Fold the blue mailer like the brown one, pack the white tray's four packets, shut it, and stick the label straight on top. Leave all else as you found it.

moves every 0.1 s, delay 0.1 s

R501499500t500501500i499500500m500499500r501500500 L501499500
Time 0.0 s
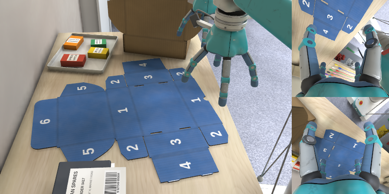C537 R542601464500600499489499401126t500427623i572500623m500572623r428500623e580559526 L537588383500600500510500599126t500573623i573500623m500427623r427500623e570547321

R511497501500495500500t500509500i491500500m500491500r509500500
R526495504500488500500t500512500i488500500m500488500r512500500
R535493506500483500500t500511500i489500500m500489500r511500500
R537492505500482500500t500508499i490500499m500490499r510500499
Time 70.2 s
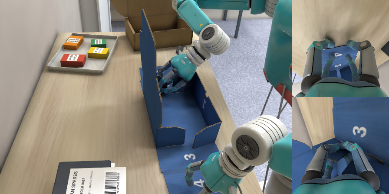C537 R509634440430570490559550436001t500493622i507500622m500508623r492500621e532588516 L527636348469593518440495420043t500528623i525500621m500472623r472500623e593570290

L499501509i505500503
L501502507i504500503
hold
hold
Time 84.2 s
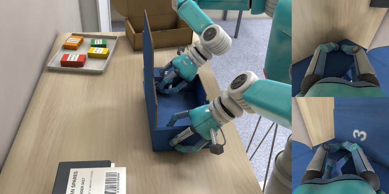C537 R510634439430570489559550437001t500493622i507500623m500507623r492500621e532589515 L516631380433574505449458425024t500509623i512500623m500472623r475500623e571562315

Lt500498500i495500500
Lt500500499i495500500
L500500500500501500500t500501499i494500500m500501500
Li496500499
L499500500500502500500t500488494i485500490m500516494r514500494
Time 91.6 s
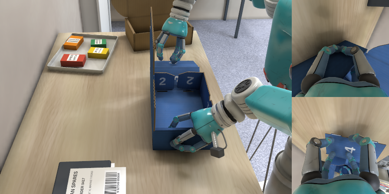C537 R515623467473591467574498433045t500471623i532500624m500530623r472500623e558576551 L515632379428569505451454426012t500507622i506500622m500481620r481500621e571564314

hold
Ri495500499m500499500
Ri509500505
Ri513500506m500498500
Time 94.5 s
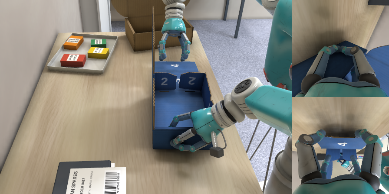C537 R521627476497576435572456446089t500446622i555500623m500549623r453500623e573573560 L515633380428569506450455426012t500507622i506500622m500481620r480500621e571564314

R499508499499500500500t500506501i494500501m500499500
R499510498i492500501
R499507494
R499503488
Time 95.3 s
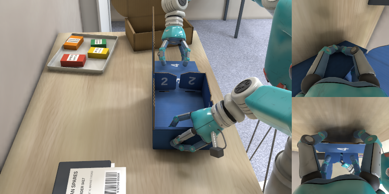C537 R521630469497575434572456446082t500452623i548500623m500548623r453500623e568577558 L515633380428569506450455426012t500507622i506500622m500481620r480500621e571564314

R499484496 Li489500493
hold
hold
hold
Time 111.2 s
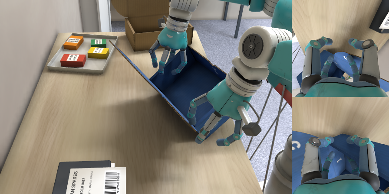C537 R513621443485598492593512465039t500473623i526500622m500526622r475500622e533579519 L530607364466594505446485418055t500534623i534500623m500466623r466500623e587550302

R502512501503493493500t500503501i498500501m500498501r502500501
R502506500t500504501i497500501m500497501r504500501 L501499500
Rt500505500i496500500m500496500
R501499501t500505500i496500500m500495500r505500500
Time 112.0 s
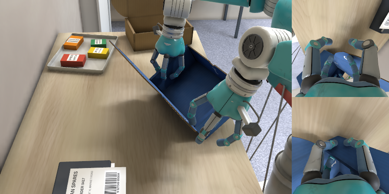C537 R513624443490599493595508469021t500483623i519500623m500518623r483500624e532581518 L530607364466594505446485418055t500534623i534500623m500466623r466500623e587550302

R501499501t500505500i495500500m500495500r506500500
R501499501t500501500i495500500m500495500r501500500
Ri495500500m500499500r501500499
Rt500505498i496500498m500495498r507500497
Rt500513494i486500492m500485492r519500491
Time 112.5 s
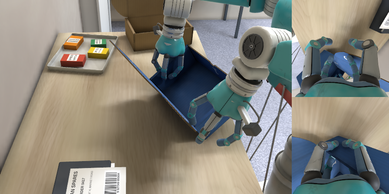C537 R513624443490599493595508469017t500485624i514500624m500515624r485500624e533581518 L530607364466594505446485418055t500534623i534500623m500466623r466500623e587550302

Rt500520489i477500485m500475484r528500483
R501499500t500521487i474500482m500472481r530500479
R502498500
R503498501m500474482
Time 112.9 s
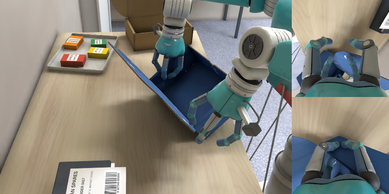C537 R513624444490599493595508469011t500488623i512500622m500512622r488500623e533581518 L530607364466594505446485418055t500534623i534500623m500466623r466500623e587550302

hold
hold
hold
R500496498499501502500 L506496486502501496500t500495500i495500500m500506500r505500500
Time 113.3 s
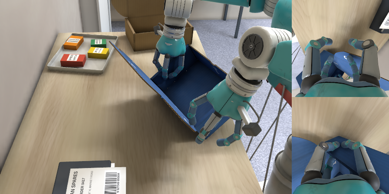C537 R514624444490599493595508469011t500488623i512500622m500512622r488500623e533581518 L530607364466594505446485418055t500534623i534500623m500466623r466500623e587550302

R500495497498502504500 L511492472504502492500
R500495494497503508500 L513491466505502491500i495500500r505500500
R499497493496505511500 L512492468504503491500t500495500i495500500m500505500r505500500
R498501491495507513500 L512492468504503491500t500498500i497500499m500504499r503500499
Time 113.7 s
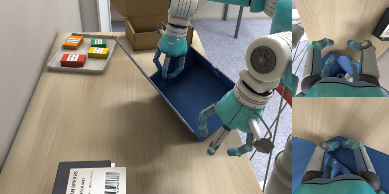C537 R513623441476596489591519462011t500488623i512500622m500512622r488500623e533581519 L535604350481597513441499419042t500528623i528500623m500472623r472500623e596552293

R498503490494508515500 L512492470504502491500t500492498i488500496m500512496r512500496
R498503489495508516500 L508495481t500498500i496500499m500505499r504500499
R498503490495508516500 Lt500491497i488500496m500512496r512500496
R498504490496507515500 Lt500502501i504500502m500495502r496500502
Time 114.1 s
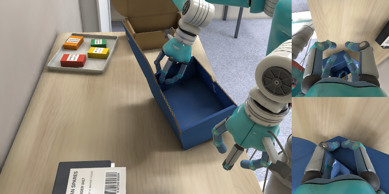C537 R511625437455588487581534451011t500488623i512500622m500512622r488500623e532583516 L538603343487598516440505420030t500523622i521500621m500480621r479500621e601553290

R498505490496507514500 L501499500500500500500
R499505491497506513500 L501498500
R499504492498505511500
R499504494499504509500
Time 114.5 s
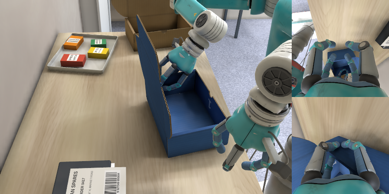C537 R510627433438577488568546443011t500488623i512500622m500512622r488500623e530587511 L538603343487598516440505420037t500526623i525500623m500475623r475500623e601553290

R499504496499503506500
R500503498500502503500
R501501500
hold
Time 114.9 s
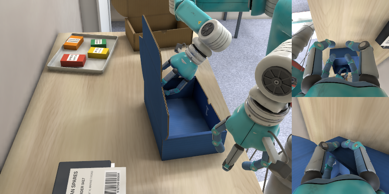C537 R509629431433574489564549440011t500488623i512500622m500512622r488500623e530589508 L538603343487598516440505420038t500526623i525500623m500474623r474500623e601553290

hold
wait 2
L502499500
hold
hold
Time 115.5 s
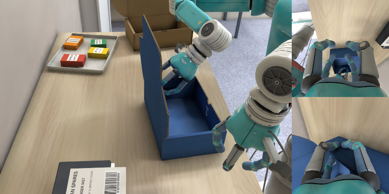C537 R509629432433574489564549440011t500488623i512500622m500512622r488500623e530589509 L538603343487598516440505420038t500526623i525500623m500474623r474500623e602553290

hold
Rt500510494i486499492m499486492r516499491
R500499500t500499500i499500500m500499500r501500500
Rt500499500i501500500m500501500r499500500
R501499500t500498500i503500500m500503500r497500500
Rt500497499i503500499m500503499r497500499
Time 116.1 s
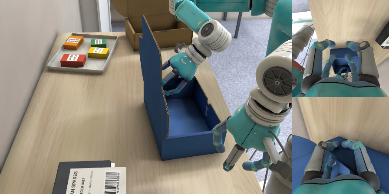C537 R509629432433574490564549440016t500485624i514500623m500514623r486500624e530589508 L538603343487598516440505420038t500526623i525500623m500474623r474500623e602553290

Rt500492499i508500500m500508500r491500499
Rt500482499i519500500m500518500r481500499
Rt500483500m500520500r482500500
Rt500489500i511500500m500512500r488500500
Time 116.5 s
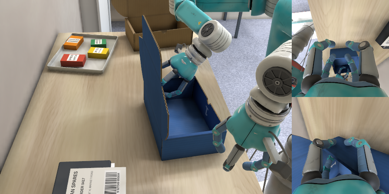C537 R509629432433574490564549441049t500468623i531500623m500531623r469500623e530589508 L538603343487598516440505420038t500526623i525500623m500474623r474500623e602553290

Rt500497500r495500500
Rr499500500
hold
hold
R501499500
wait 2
R502494501500500498500t500498500i502500500m500502500r498500500
R504485502500500494500
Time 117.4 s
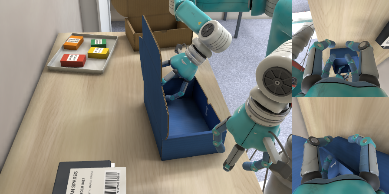C537 R509629432434574490564549441053t500467623i532500623m500533623r467500623e530589508 L538603343487598516440505420038t500526623i525500623m500474623r474500623e602553290

R506473503500500490500
R508461503502501485500
R509459511502501485500
R507469524502500489500
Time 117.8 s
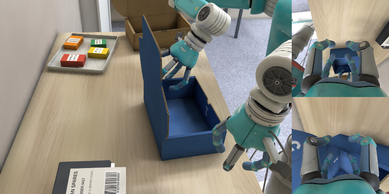C537 R513614434449586492572536441056t500465623i534500623m500535623r465500623e530579510 L538603343487598516440505420038t500526623i525500623m500474623r474500623e602553290

R505480537501499494500
R503488545501500497500e519488545 L501498501
R500492548501501498500
R496493547
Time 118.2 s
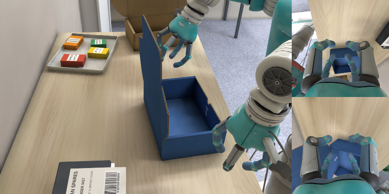C537 R514609450455589492574533441056t500465623i534500623m500535623r465500623e538574528 L538603343487598516440505420038t500526623i525500623m500474623r474500623e602553290

R489494544500501499500t500491500i509500500m500509500r491500500
R482495539500503499500t500483500i517500500m500517500r483500500
R474497534500504499500
R466499529500505500500i511500500m500510500
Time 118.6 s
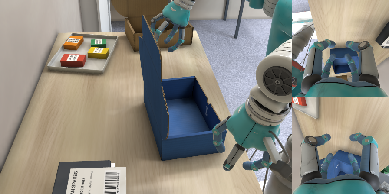C537 R507607468456590494573532439078t500454623i544500623m500545623r455500623e548572542 L538603343487598516440505420038t500526623i525500623m500474623r474500623e602553290

R460500526500506500500
R457500524501507501500
R456499524501507501500
R456500523500507501500
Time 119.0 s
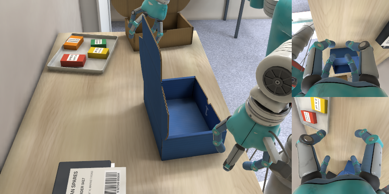C537 R487607481456590499566532432089t500448623i551500623m500551623r449500623e548573542 L538603343487598516440505420038t500526623i525500623m500474623r474500623e602553290

R456500524500507501500
R456500523500506501500
R456499523500506501500
R457500523500507501500
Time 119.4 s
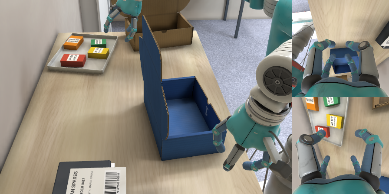C537 R469608490455589502560532427090t500448623i552500623m500551623r449500623e544576537 L538603343487598516440505420038t500526623i525500623m500474623r474500623e602553290

R460502522500506501500
R465505519501505501500
R473515515501504501500
R483530509500503501500
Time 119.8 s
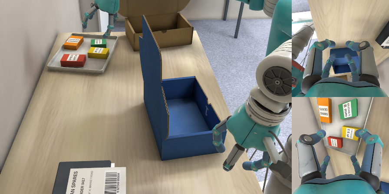C537 R453610499455589506553532422090t500448623i552500623m500551623r449500623e538578529 L538603343487598516440505420038t500526623i525500623m500474623r474500623e602553290

R492531506
R497516503
hold
hold
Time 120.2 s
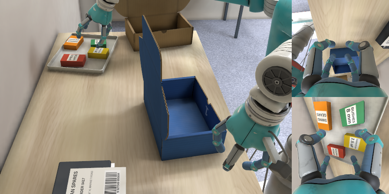C537 R449621501455589507552532421090t500448623i552500623m500551623r449500623e538582529 L538603343487598516440505420038t500526623i525500623m500474623r474500623e602553290

hold
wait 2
R501497500
hold
hold
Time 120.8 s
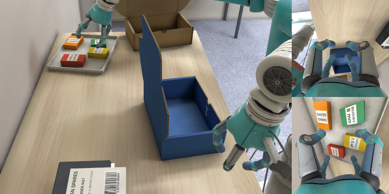C537 R449620501455589507552532421090t500448623i552500623m500551623r449500623e538582529 L538603343487598516440505420038t500526623i525500623m500474623r474500623e602553290

hold
R500512496
R499526493
R500529495500499500500e500511499
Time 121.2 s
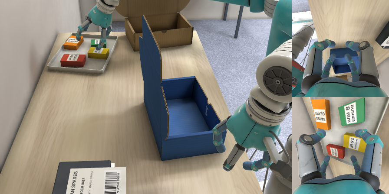C537 R448628499455589507552532421090t500448623i552500623m500551623r449500623e537585528 L538603343487598516440505420038t500526623i525500623m500474623r474500623e602553290

R501523498t500506500i495500500m500496500r504500500
R501512500t500514500i488500500m500488500r512500500
R501505500i488500500m500488500r512500500
Rt500510500i488500500m500488500r512500500
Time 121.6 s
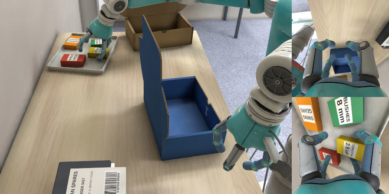C537 R448633499455589507552532421070t500459623i543500623m500543623r457500623e538587528 L538603343487598516440505420038t500526623i525500623m500474623r474500623e602553290

Rt500511500i488500500m500488500r512500500
Rt500507500i495500500m500495500
Rt500501499i495500499m500495499r503500499
Rt500502499i490500498m500490498r505500498
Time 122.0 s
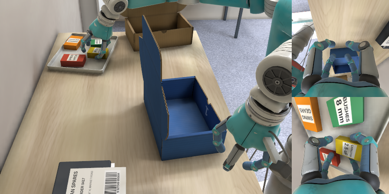C537 R448633499455589507552532421058t500467623i539500623m500538623r467500623e538587528 L538603343487598516440505420038t500526623i525500623m500474623r474500623e602553290

Rt500505498i485500496m500485496r509500497
Ri485500496m500485496
hold
hold
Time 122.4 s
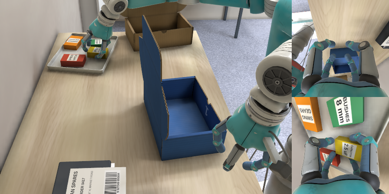C537 R448633499455589507552532421051t500473621i537500623m500537623r476500620e538587528 L538603343487598516440505420038t500526623i525500623m500474623r474500623e602553290

hold
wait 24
R501477500
R501456500
R503449499
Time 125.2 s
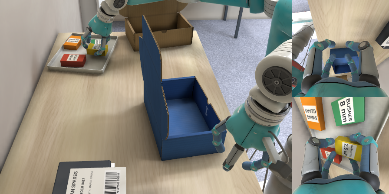C537 R448624499455589506552532421051t500473621i537500623m500537623r476500620e537583528 L538603343487598516440505420038t500526623i525500623m500474623r474500623e602553290

R507455497
R513463494500498500500
R521471490500497500500
R530481486500495500500
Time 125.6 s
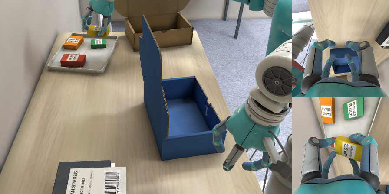C537 R454608496455589506554533423051t500473621i537500623m500537623r476500620e539577530 L538603343487598516440505420038t500526623i525500623m500474623r474500623e602553290

R537488482500494500500
R542494480500494500500e514494519
R545497479500493500500e514494519
R546498479500493499500e513495515
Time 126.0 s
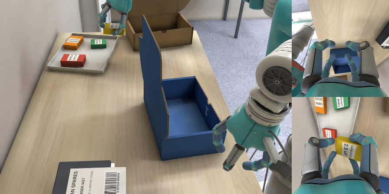C537 R474605486454589501562533429051t500473621i537500623m500537623r476500620e545574538 L538603343487598516440505420038t500526623i525500623m500474623r474500623e602553290

R545498479500493499500 Le501497501
R545497478499493499500
R545497477499493499500
R542498475500494500500
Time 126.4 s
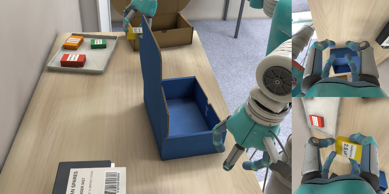C537 R493605476454589496569533436051t500473621i537500623m500537623r476500620e549572543 L538603343487598516440505420038t500526623i525500623m500474623r474500623e602552290

R538498473500494500500
R533498470500495500500
R528499467500496500500
R523500463500497499500
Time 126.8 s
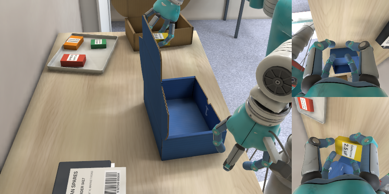C537 R507605463455589493574533441051t500473621i537500623m500537623r476500620e545572538 L538603343487598516440505420038t500526623i525500623m500474623r474500623e602552290

R519500460500498499500
R515500456500498500500
R511501454
R509501452
